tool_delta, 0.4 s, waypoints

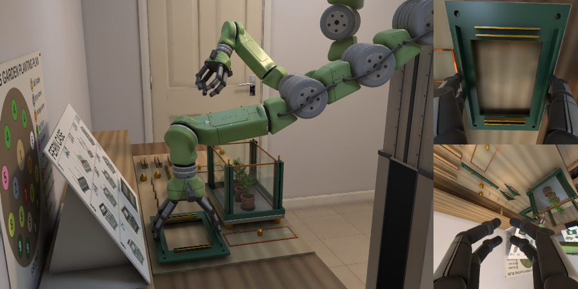R -38 223 1496, -38 76 -52, 81 0 -59, 14, tips 18 -15 146, 18 15 147, -18 15 146, -18 -14 146. L -82 510 1001, 0 100 0, -97 0 -23, 126, tips 18 79 144, 18 -79 144, -18 -79 144, -18 79 144. Base. Camera 550, 0 27 96, 100 1 0

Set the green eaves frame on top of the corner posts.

R499500500500501500499t500500500i500500500m500500500r500499500 L500500493500500500497t500464507i500561506m500559506r500440506 B500501500
